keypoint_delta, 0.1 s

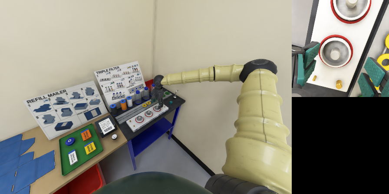R 97 583 626, 0 100 0, -62 0 79, 78. Base. Head -16 39. Camera 1464, 0 63 78, 100 0 0

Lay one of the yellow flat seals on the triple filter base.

R492461531483501522517501478 B500500500
